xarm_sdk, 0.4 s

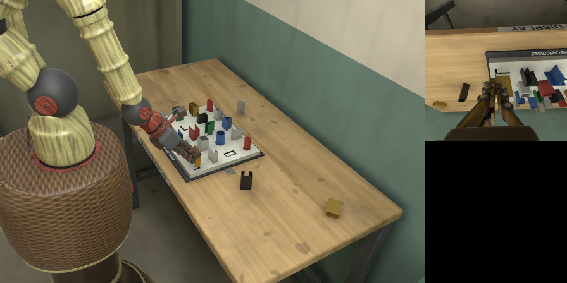R 397 -52 91, 61 8 -79, -13 99 0, 2. Base. Camera 70 -939 876, 32 72 -61, 93 -37 4
arm.set_servo_cartesian([397.4, -51.9, 90.5, -179.8, 38.2, -172.6])
arm.set_gripper_position(11)
base.move(0.0, 0.0, 0.0)

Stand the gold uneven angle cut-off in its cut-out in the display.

arm.set_servo_cartesian([396.3, -52.3, 84.5, -179.9, 38.6, -173.1])
arm.set_gripper_position(2)
